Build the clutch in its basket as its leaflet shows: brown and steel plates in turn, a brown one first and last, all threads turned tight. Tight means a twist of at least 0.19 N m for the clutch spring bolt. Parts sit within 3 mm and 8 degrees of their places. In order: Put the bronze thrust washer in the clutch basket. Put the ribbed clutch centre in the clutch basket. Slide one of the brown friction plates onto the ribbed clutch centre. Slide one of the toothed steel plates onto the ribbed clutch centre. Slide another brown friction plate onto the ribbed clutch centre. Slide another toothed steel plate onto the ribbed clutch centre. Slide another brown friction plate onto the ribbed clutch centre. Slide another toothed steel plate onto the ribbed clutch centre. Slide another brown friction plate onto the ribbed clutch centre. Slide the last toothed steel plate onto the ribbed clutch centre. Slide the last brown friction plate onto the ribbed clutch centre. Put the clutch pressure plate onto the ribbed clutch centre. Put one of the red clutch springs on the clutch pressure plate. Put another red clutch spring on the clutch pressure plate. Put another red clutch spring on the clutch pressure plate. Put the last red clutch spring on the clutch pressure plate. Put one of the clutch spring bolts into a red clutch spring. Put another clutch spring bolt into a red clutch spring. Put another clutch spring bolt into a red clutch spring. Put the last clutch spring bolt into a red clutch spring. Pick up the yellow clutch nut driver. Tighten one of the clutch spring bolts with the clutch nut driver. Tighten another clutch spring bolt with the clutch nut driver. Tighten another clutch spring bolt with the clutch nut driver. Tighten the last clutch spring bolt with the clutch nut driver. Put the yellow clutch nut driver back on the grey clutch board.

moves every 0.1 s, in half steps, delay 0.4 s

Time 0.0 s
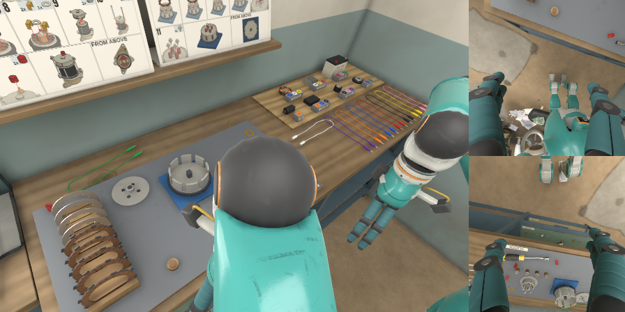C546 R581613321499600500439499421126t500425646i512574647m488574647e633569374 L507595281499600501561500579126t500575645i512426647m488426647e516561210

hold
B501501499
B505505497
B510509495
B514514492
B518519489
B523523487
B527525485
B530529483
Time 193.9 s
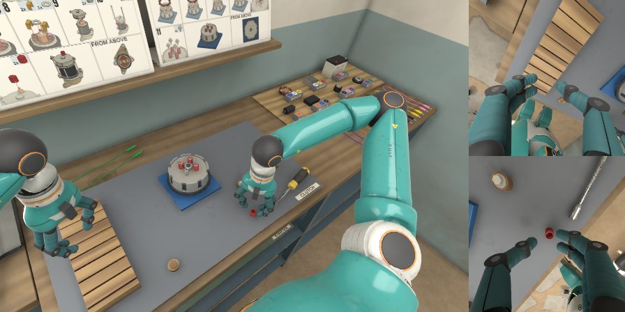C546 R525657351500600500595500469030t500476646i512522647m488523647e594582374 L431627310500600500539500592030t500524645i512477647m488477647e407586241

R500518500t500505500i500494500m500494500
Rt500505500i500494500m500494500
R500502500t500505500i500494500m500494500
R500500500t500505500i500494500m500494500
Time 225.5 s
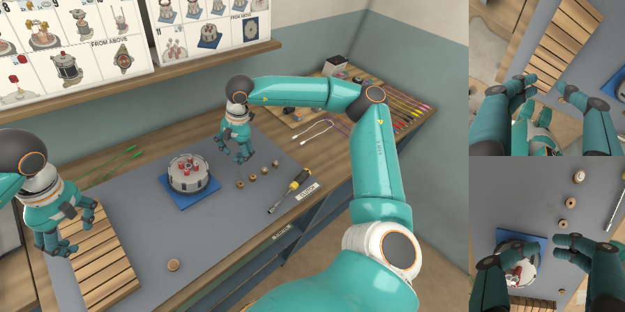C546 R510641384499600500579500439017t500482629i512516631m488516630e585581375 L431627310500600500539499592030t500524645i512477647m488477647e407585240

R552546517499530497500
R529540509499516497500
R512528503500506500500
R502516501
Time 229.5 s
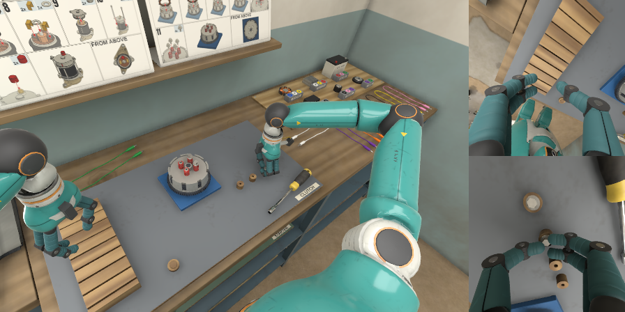C546 R537664394500600500539500408003t500488630i512510632m488507631e607589372 L431627310500600500539500592030t500524645i512477647m488477647e407585241

Rt500507497i500494498m500497499
R500498500i500493497
R500494500
R500486500i500491496m500499500
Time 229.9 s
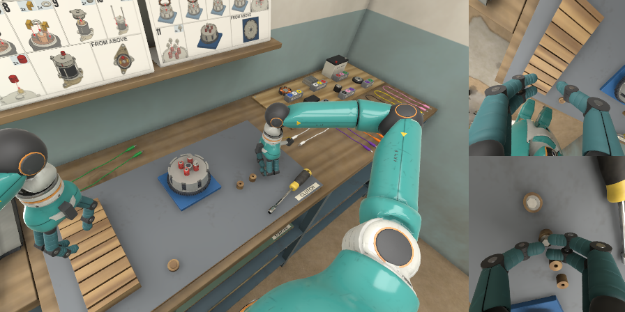C546 R537664394500600500539500408002t500488629i512510631m488505629e607589372 L431627310500600500539500592030t500524645i512477647m488477647e407585241

R496468498
R488454497503502499500
R464450492501508498500
R438448487500514500500
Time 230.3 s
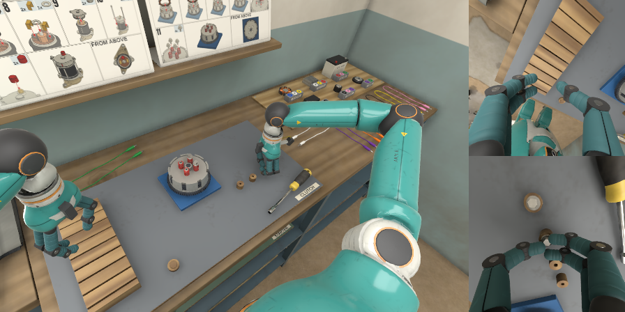C546 R537663394500600500539500408000t500489630i512510632m488503628e607589372 L431627310500600500539500592030t500524645i512477647m488477647e407585241

R418450482500518500500
R408450480500520500500e419472514
R406452479500520500500e413470509
R406450479500520500500e408472504
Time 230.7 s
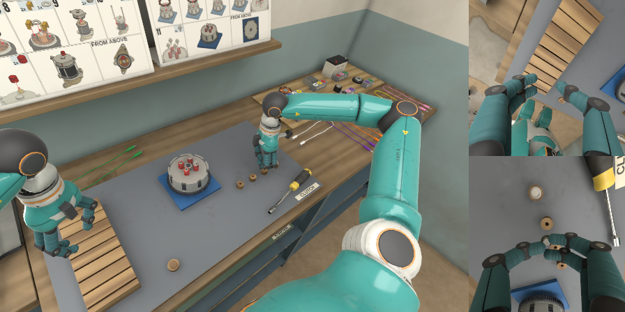C546 R532654392500600500536500407000t500489630i512510632m488502628e605587372 L431627310500600500539500592030t500524645i512477647m488477647e407585241

R404452479500522500500
R404454479502522501500
R403464480502520501500
R398470478500520500500
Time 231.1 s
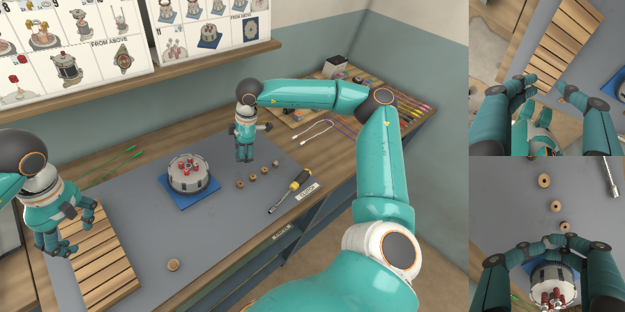C546 R512643388501600500521500402000t500489630i512510632m488502628e588581375 L431627310500600500539500592030t500524645i512477647m488477647e407586241

R396484477500520500500
R398496478502520501500t500506496i500490494
R414508481502518501500
R436514486502512501500e438506476
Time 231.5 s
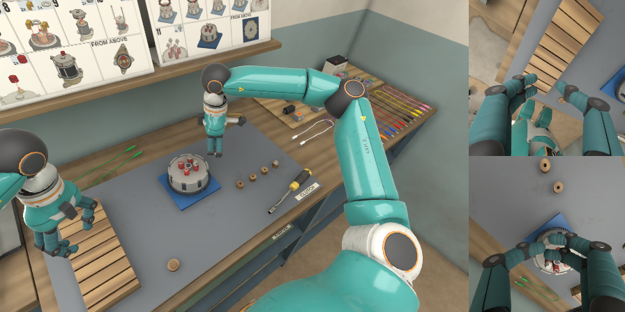C546 R491634383501600500505500400000t500489630i512510632m488502628e568577374 L431627310500600500539500592030t500524645i512477647m488477647e407585241

R466518493501506503500
R488516497
R500510500
R502502501500500500500
